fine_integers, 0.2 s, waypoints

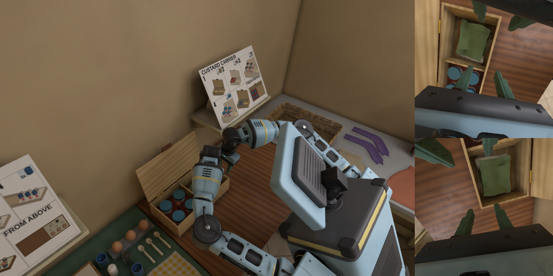R 606 -26 202, 14 1 -99, 99 1 14, 45. L 604 77 206, 14 -14 -98, -99 -3 -14, 48. Base. Camera 81 684 1141, 51 -57 -65, -74 -67 0
60553,-2564,20237,21502,21638,1600,4527,60351,7739,20637,22291,-21865,3222,4786,0,0,0

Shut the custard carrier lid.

60158,-3407,20238,21351,21888,1554,4527,60367,8121,21310,22773,-21117,3328,4786,0,-6,0
